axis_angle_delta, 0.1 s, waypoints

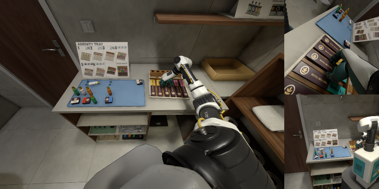R 451 -519 38, -2 -10 -99, 52 85 -10, 37, tips 15 22 124, 21 74 126, 2 73 127, -10 40 66, -21 39 60. Base. Head -32 47. Camera 81 -48 579, 55 -36 -76, -52 -85 2

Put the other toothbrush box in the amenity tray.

position: 0.0 0.1 0.8; rotation: 0.62 0.59 0.52 0.1; gripper: 4.0; thumb: 0.0 0.0 0.0; index: 0.0 0.2 0.0; middle: 0.0 0.4 0.1; ring: 0.0 0.0 -0.2; little: 0.0 0.0 0.0
base: 0.0 -0.1 0.0
head: 0.2 0.0
